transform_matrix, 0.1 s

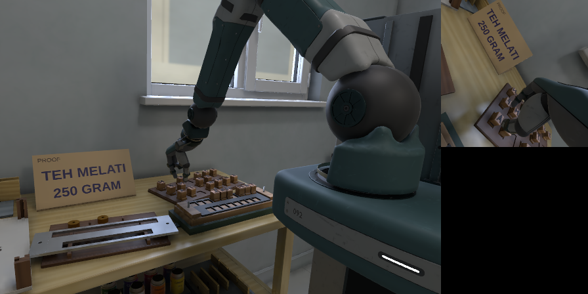R 60 -565 89, -18 -4 -98, 23 -97 0, 18, tips 15 24 124, 15 70 125, 6 43 74. Base. Camera 457 212 365, -56 -80 -20, -82 57 5
matrix: 0.956 0.231 -0.180 0.060 0.227 -0.973 -0.045 -0.565 -0.186 0.002 -0.983 0.089; gripper: 0.018; thumb: 0.015 0.024 0.124; index: 0.015 0.070 0.125; middle: 0.006 0.043 0.074
base: 0.000 0.000 0.000

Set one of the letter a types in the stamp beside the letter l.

matrix: 0.955 0.236 -0.179 0.059 0.231 -0.972 -0.046 -0.565 -0.185 0.003 -0.983 0.082; thumb: 0.015 0.023 0.124; middle: 0.006 0.044 0.074
